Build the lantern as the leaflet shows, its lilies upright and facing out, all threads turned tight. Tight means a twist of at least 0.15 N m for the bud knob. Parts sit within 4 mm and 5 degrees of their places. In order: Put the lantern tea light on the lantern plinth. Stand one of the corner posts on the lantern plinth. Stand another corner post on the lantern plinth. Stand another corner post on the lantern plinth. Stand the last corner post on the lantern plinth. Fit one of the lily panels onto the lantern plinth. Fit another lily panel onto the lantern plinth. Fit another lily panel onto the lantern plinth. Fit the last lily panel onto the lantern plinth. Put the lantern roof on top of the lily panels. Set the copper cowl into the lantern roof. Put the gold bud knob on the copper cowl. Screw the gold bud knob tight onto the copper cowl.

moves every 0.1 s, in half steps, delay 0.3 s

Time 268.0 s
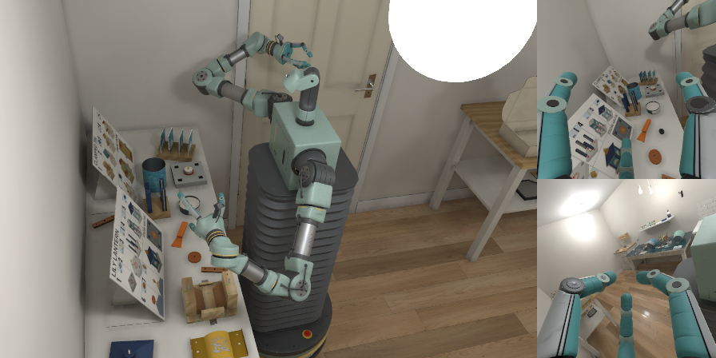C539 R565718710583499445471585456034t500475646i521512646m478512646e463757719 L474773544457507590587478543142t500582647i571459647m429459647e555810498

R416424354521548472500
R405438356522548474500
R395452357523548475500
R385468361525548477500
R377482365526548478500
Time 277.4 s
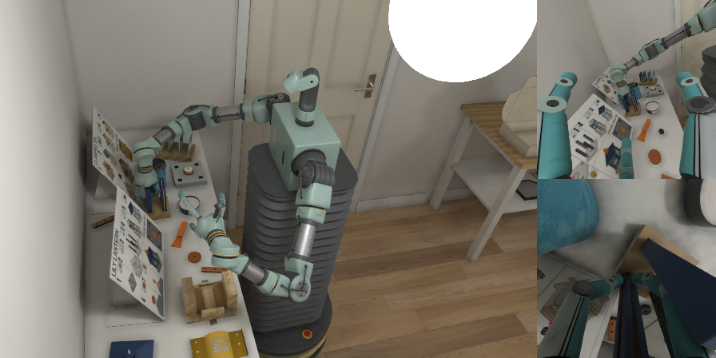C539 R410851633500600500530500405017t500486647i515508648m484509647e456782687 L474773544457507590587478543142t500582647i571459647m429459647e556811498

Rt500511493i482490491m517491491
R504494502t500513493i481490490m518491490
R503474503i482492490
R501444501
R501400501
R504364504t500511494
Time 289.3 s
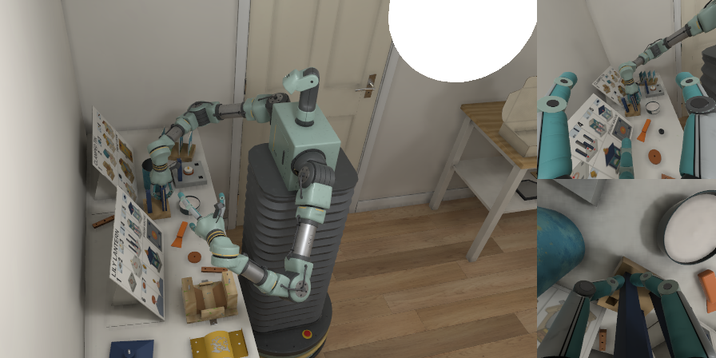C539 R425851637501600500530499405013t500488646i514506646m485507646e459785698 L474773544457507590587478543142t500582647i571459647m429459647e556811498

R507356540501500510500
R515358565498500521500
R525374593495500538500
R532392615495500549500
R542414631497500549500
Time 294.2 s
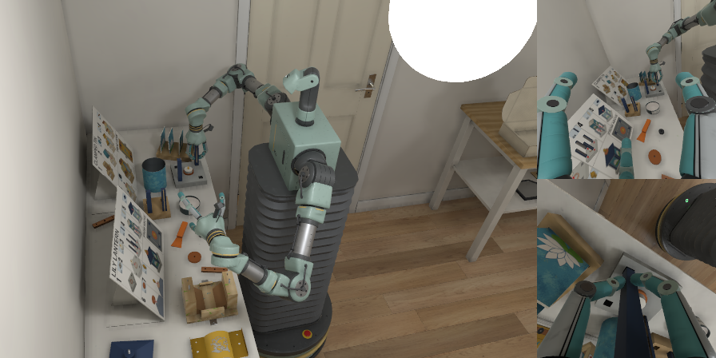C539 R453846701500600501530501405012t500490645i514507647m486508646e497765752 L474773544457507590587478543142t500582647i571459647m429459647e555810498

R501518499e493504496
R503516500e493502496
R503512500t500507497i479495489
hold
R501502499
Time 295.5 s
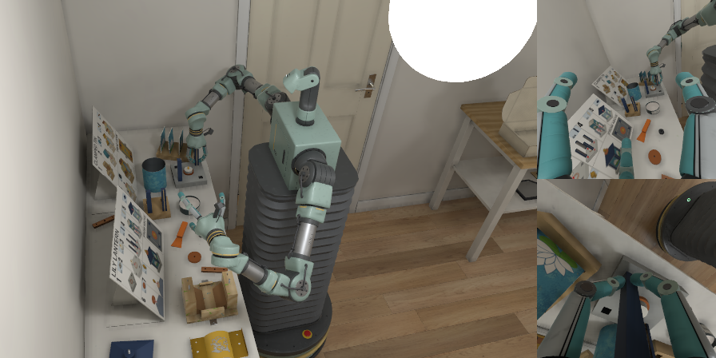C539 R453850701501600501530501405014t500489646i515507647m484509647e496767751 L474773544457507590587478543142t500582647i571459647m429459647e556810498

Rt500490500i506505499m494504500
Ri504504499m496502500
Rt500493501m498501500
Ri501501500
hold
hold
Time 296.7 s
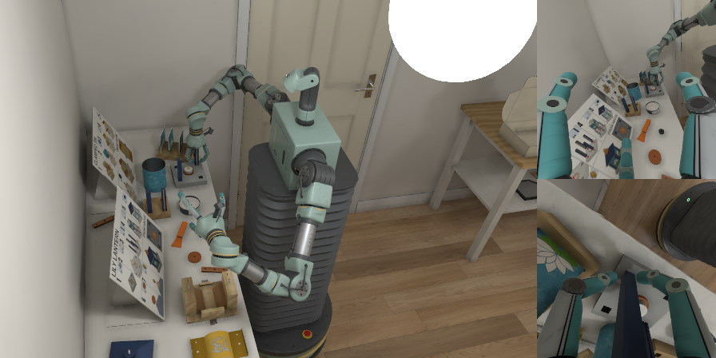C539 R453849701500600501530501405032t500476647i521512646m479512647e496766751 L474773544457507590587478543142t500582647i571459647m429459647e556810498

R496344487500492503500
R473376457501478516500
R447414424503460530500
R429452396509448544500
R421472382513442551500
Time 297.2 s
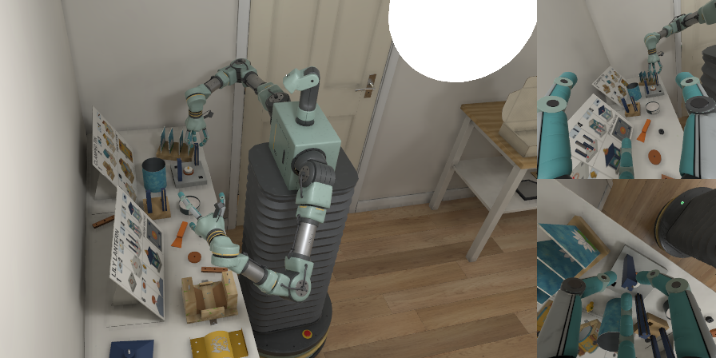C539 R452824701499600501532501405033t500475647i521512646m479512647e499759753 L474773544457507590587478543142t500582647i571459647m429459647e556810498

R420480372513436546500e406518430
R420484366512432533500e400510418
R421488362511430520500
R424492359511428512500
R430496357514428509500
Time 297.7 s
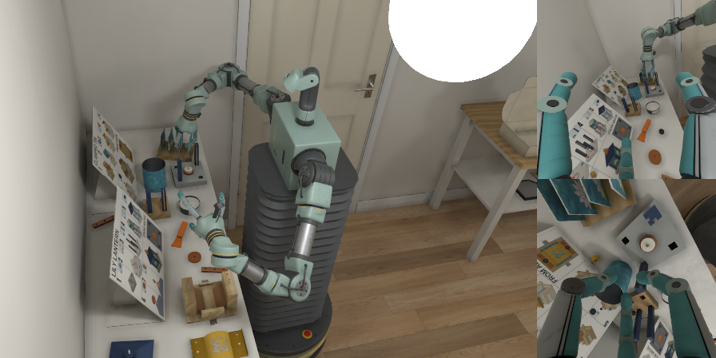C539 R437815681472596502560519423033t500475647i521512646m479512647e486761745 L474773544457507590587478543142t500582647i571459647m429459647e555810498

R436498357514426506500
R443500356517424500500
R448504356520424489500
R455508360523426472500
R462512367527430458500
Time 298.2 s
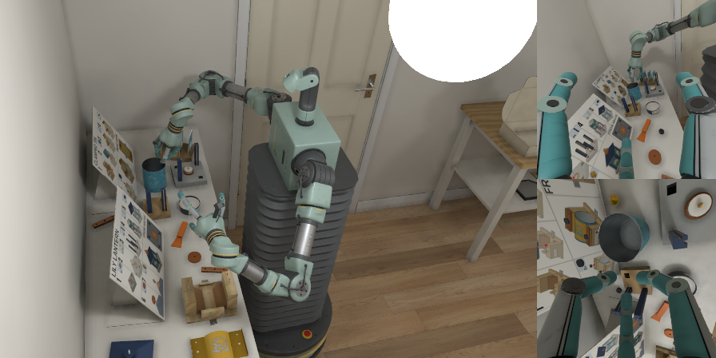C539 R423815653466594494587530462033t500475647i521512646m479512647e467762725 L474773544457507590587478543142t500582647i571459647m429459647e556810498

R472518378522436454500
R480524392518442458500
R489528419509456469500
R494528448503468483500
R499522473
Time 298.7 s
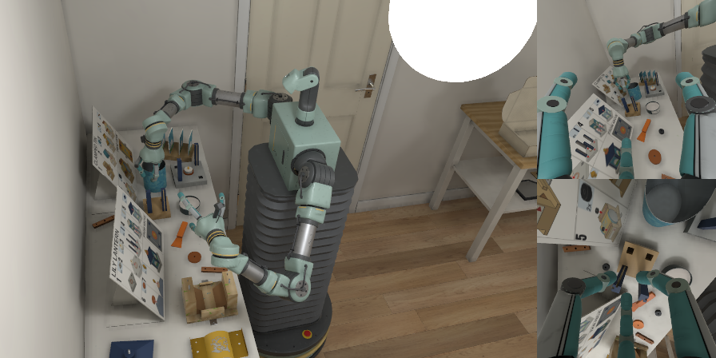C539 R415818627489599498599511510033t500475647i521512646m479512647e453758695 L474773544457507590587478543142t500582647i571459647m429459647e556810498

R502514490500490497500
hold
R500502500
hold
hold
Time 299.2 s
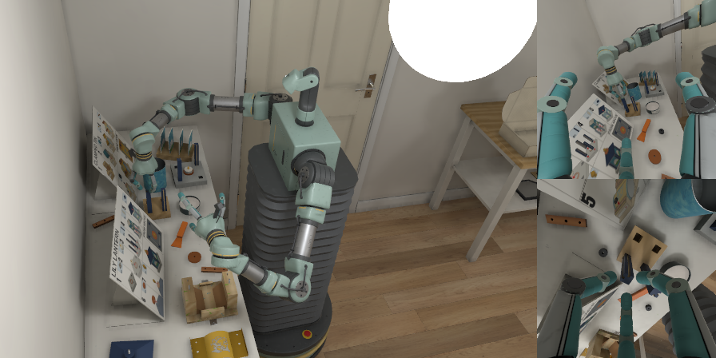C539 R414822618500600500596500528033t500475647i521512646m479512647e450758679 L474773544457507590587478543142t500582647i571459647m429459647e556810498

hold
R503498503
hold
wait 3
R504498504
R503498506
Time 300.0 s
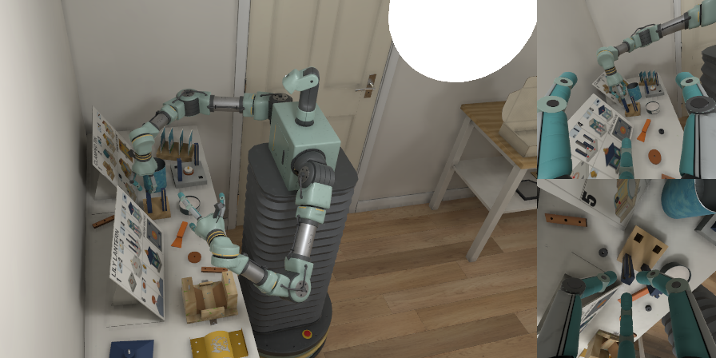C539 R414823617500600501596500528033t500475647i521512646m479512647e450759678 L474773544457507590587478543142t500582647i571459647m429459647e556810498

hold
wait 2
R503504503499498501500
R503510503
R503520503
R503530503
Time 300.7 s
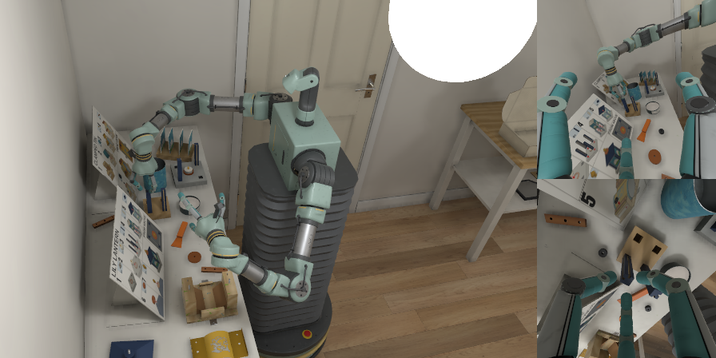C539 R414823618500600501596500528033t500475647i521512646m479512647e450759678 L474773544457507590587478543142t500582647i571459647m429459647e556810498

R503544503
R501560501
R503580503
R503592503t500501500
R503590503
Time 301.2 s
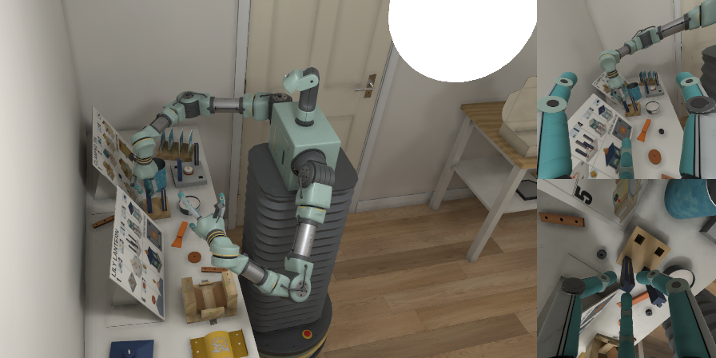C539 R414829618500600500596500529033t500475647i521512646m479512647e450762679 L474773544457507590587478543142t500582647i571459647m429459647e556810498

R501580501
R501562501
R503546503t500505500i497498500m504498500
R503530503t500506500i496498500
R503518503t500506500i496498500m505497500
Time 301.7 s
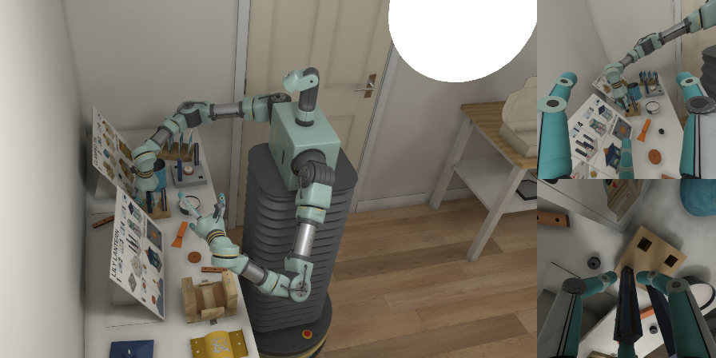C539 R414845618500600500596500529032t500476647i521512646m479512647e452772677 L474773544457507590587478543142t500582647i571459647m429459647e556810498

Rt500506500i496497500m505497500
Rt500506500i496497500m505497500
Rt500506500i496497500m501500500
Rt500506500i499500500m500500499
Rt500505497i494497497m508496496
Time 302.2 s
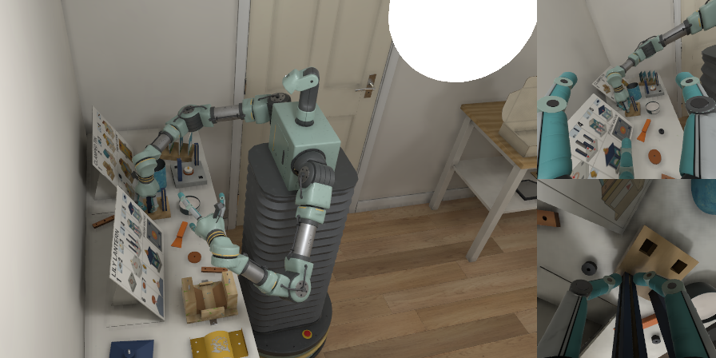C539 R414851618500600500596500529019t500484647i516509647m484509647e453776675 L474773543457507590587478543142t500582647i571459647m429459647e556810498

Rt500509494i488494493m515492492
R503500503t500512492i483491490m520489489
Rm518490490
R503494503t500507496i489496495m513494494
R503472503t500508496i487496494m515495493
R503440503t500507496i489497495m513496494
R501396501
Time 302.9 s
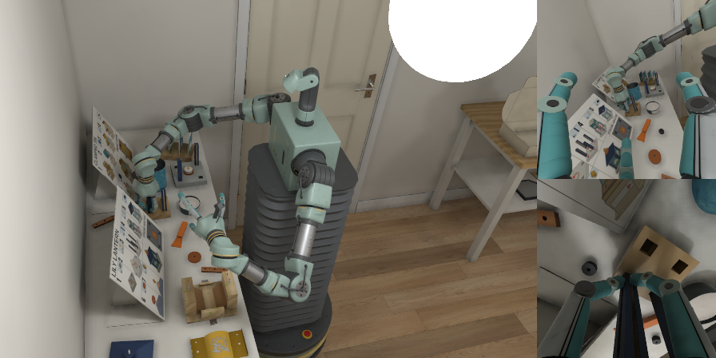C539 R414851618500600500596500529012t500489646i514507646m485506646e453776675 L474773543457507590587478543142t500582647i571459647m429459647e556810498

R503362506i488496494
R514344520498500504500i487496494m514495494
R526348542498500510500t500506497
R541378566494500522500m514496494
R553412585489500538500t500508496i486495493m515495492
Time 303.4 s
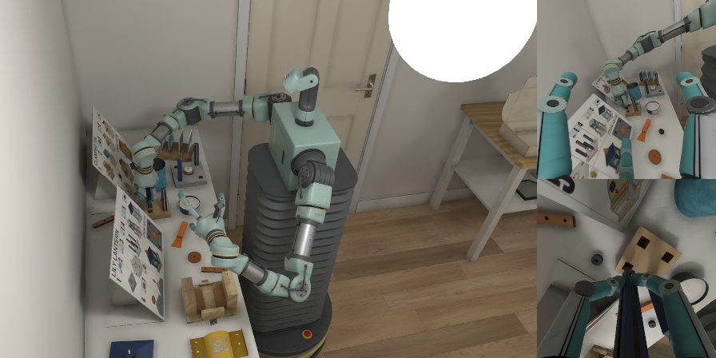C539 R414836618499600500596501529013t500489645i515507646m486507646e451768678 L474773544457507590587478543142t500582647i571459647m429459647e556810498

R565438598486500546500t500509495i484494491m517493490
R579452612488500545500i483494491e557498661 Le494498500
R593462624491500537500t500506497i487497494m513496494
R604474633498502521500m514496494
R607486636504502510500t500507496i485496492m516495492
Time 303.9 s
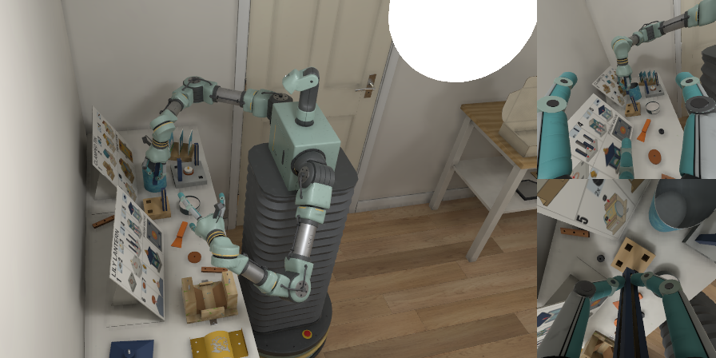C539 R422816631479598495593521528012t500489645i514507646m486507646e454756699 L474773544457507590587478543142t500582647i571459647m429459647e556810498

R611500634508502500500t500509496i483494492m518494491
R610516633510502490500t500509495i482494490m519493490
R604536624511502473500
R596558613510502455500
R581588594507500446500t500508496i482494491m518493490
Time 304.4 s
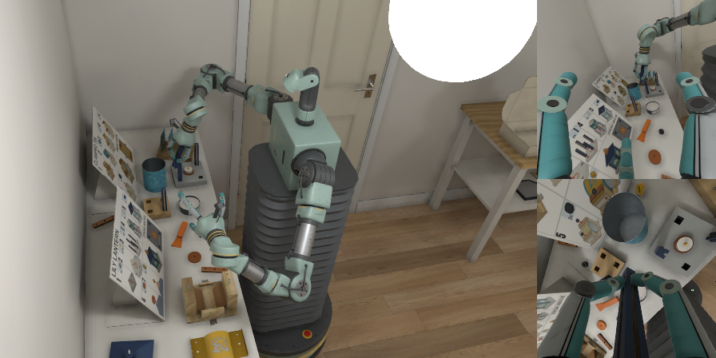C539 R440812657467594495590533527012t500490645i514508646m486508647e468755727 L474773544457507590587478543142t500582647i571459647m429459647e556810498

R563612572504500449500t500504498i486497494m514495493
R540622545502500465500
R523618525
R512594510t500506497i484496492m516495492
R507568504t500507497i483495491m518494491
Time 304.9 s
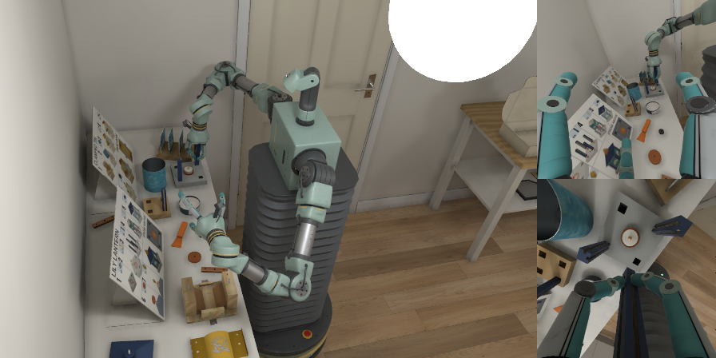C539 R457827676494600500596506528013t500490645i515508646m486508647e483759742 L474773544457507590587478543142t500582647i571459647m429459647e556810498

R504540502e492510491
R503520500t500504498i485496493m515496493e492504491
hold
hold
hold
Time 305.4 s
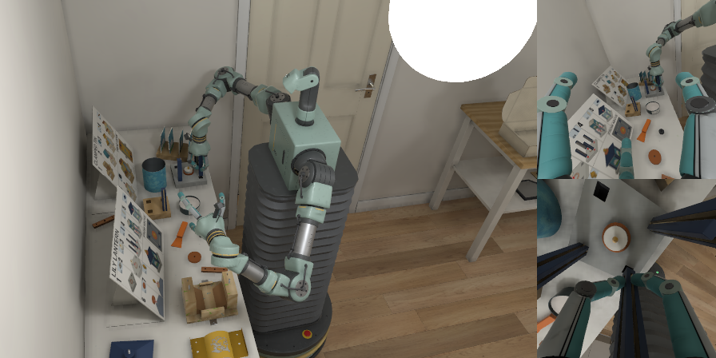C539 R459843678500600500596500528013t500490646i514508646m486508647e483765742 L474773544457507590587478543142t500582647i571459647m429459647e556810498

R503498500
hold
Rt500504498
hold
Rm516496492
hold
hold
Rt500503498
hold
R501498499i484497492
hold
Rt500503499
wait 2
R504502499
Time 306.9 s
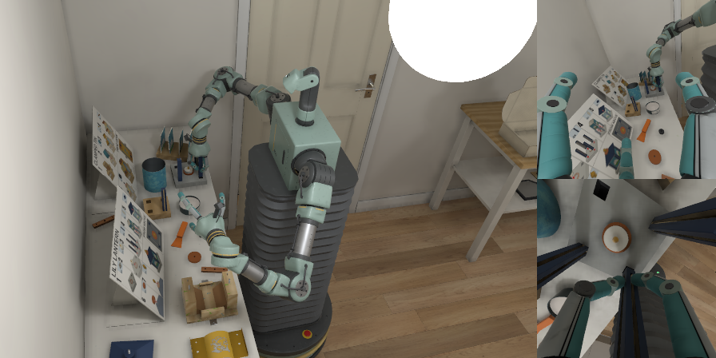C539 R459844678500600500596500528013t500489645i514508646m486508647e483765742 L474773544457507590587478543142t500582647i571459647m429459647e556810498

R504504496499498501500
R504506496
hold
R503502500499500501500
Ri484496492
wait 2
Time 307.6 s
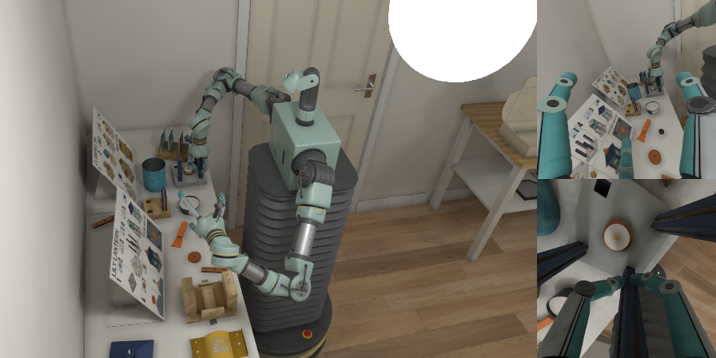C539 R459845678499600500596501529013t500489646i514508646m486508647e483766741 L474773544457507590587478543142t500582647i571459647m429459647e556810498

hold
Rm517496492
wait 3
R503498503
R503502503
R503506503
R503510500
R503514500
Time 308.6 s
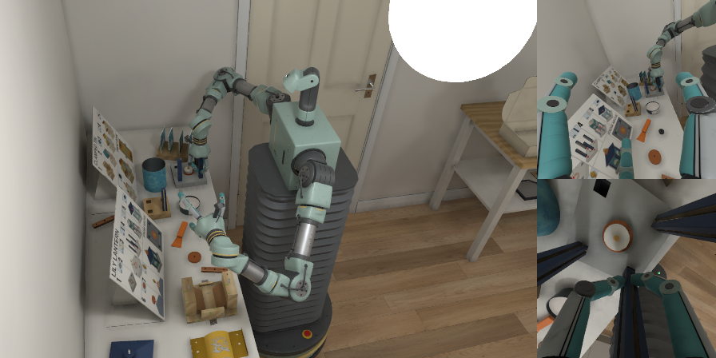C539 R460845678499600499596501528013t500489646i514508646m486508647e483766742 L474773544457507590587478543142t500582647i571459647m429459647e556810498

R503518500
R503520500
R503516500
R503512500
Rt500502499
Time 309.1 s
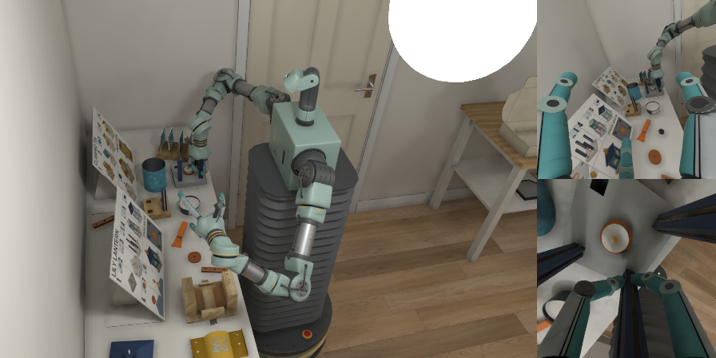C539 R460848678499600499596501528013t500489646i514508646m486508647e483767742 L474773544457507590587478543142t500582647i571459647m429459647e556810498

hold
R503500500
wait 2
Rt500501499i491498496m509498496
Rt500501500i499500500m500500501
Rt500499500i501501500m499501500
Rt500497500i502502500m498502500
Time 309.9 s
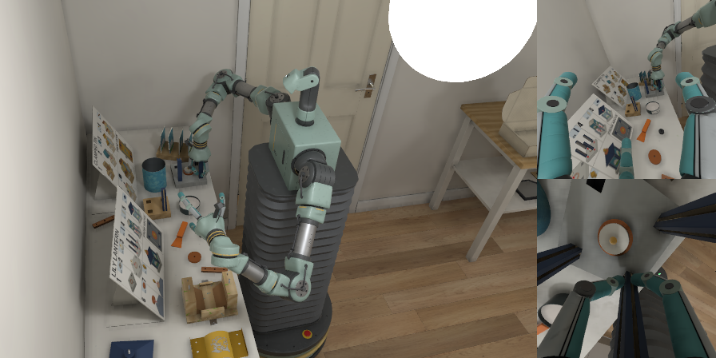C539 R460850678499600499596501528015t500488646i516508647m485508647e483768741 L474773544457507590587478543142t500582647i571459647m429459647e556810498

Rt500496500i503502500m497502500
Rt500490500i506504499m494504499
Ri505504500m496503499
Rt500494500i502502500
Rm499501500
Rt500499500
hold
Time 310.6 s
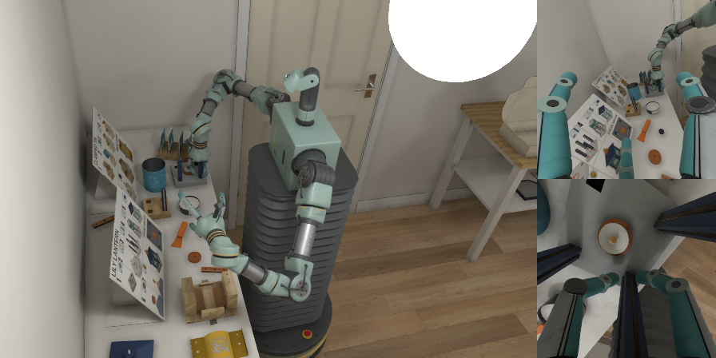C539 R460850678499600499596501528030t500478646i521512646m480511646e483768741 L474773544457507590587478543142t500582647i571459647m429459647e556810498

hold
R500484500
R500460500
R500422500
R503382500
R500352497500500503500t500498500i501501500m499501500
R497338491
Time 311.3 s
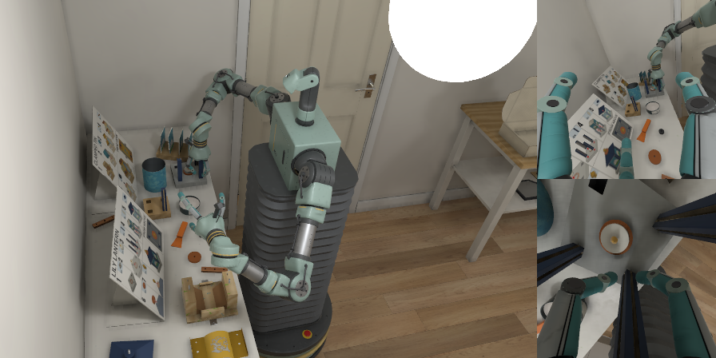C539 R460848678499600499596501528032t500477646i521512646m479512646e483768741 L474773544457507590587478543142t500582647i571459647m429459647e556810498

R484360471499500520500
R463402441500500547500
R443446408497500558500e434490442
R427474379492500549500e412498413
R417488364488500531500e404506393
